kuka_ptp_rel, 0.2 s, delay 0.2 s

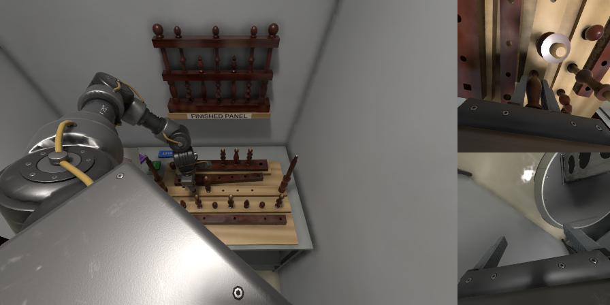R joints -33 27 -38 78 1 -35 45, 10 -298 622, 1 2 -100, 1 100 2, 110. L joints 69 63 -121 104 -42 -20 74, 342 451 861, 0 0 -100, -77 -64 0, 26. Torso joints 917. Base. Head 39 50. Camera 110 49 1609, 50 41 -77, 63 -78 0

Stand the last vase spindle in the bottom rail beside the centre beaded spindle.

R: PTP_REL {A1 0.03, A2 0.01, A3 0.03, A4 0.02, A5 -0.10, A6 -0.06, A7 0.04}
L: PTP_REL {A1 4.60, A2 1.74, A3 1.79, A4 2.62, A5 -6.12, A6 1.84, A7 1.98}
L: GRIP(0.0)
